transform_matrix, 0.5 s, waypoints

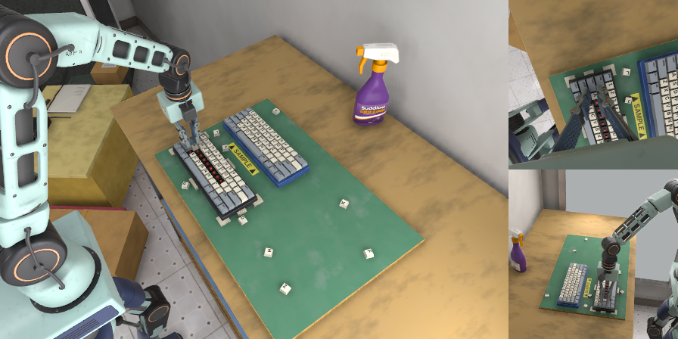R 440 217 1034, 1 13 -99, 100 -1 0, 16. Base. Camera 243 -511 1754, 30 56 -77, 83 -55 -8
matrix: 0.014 1.000 0.006 0.440 0.992 -0.015 0.129 0.217 0.129 0.004 -0.992 1.034; gripper: 0.016
base: 0.000 0.000 0.000

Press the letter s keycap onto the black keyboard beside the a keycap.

matrix: 0.572 0.818 0.055 0.570 0.814 -0.575 0.078 0.213 0.096 0.000 -0.995 1.048; gripper: 0.030
